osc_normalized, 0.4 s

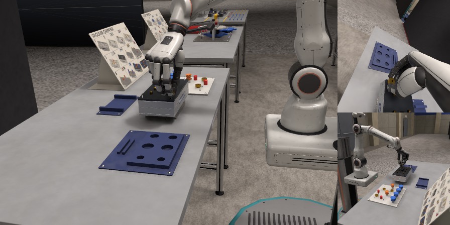R 516 133 116, 0 2 -100, 36 93 2, 16, tips 21 47 177, 33 84 178, 8 84 178, -15 61 79, -31 59 72. Base. Camera 251 1203 468, 23 -90 -37, -97 -23 -4

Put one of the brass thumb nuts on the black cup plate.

[-0.003, -0.001, -0.050, 0.000, 0.000, 0.000, 0.98, -0.004, -0.020, 0.006, 0.002, 0.010, 0.004, 0.000, 0.009, 0.003, 0.000, 0.000, 0.000, 0.000, 0.000, 0.000, 0.000, 0.000, 0.000]
